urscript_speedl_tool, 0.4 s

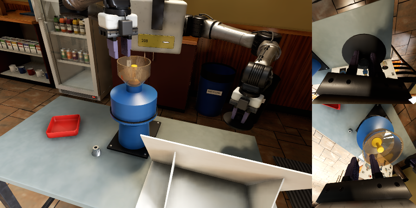R -97 167 535, 0 100 0, 78 0 63, 30. L 346 392 553, 0 100 0, 78 1 -63, 27. Camera 552, 3 54 84, 100 -6 0

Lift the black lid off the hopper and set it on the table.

speedl(in_tool([0.000, 0.000, 0.000, 0.00, 0.00, 0.00]), a=5) # right
rq_move(173) # right
speedl(in_tool([0.060, 0.079, 0.226, 0.00, 0.00, 0.19]), a=5) # left
rq_move(205) # left
